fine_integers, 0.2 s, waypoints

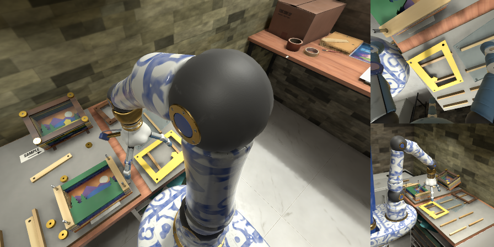R 354 13 114, 0 0 -100, 57 -82 0, 142, tips 0 -99 135, 86 50 135, -86 50 135. Base. Camera 0 103 663, 50 -40 -77, -63 -78 0
35437,1287,11368,-29941,-9417,-92,14210,0,-9919,13541,8569,4991,13522,-8561,4987,13527,0,0,0

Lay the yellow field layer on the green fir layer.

34717,-1994,8249,-31017,-5168,16,14210,0,-9941,13529,8582,5039,13540,-8572,5036,13545,3,0,0
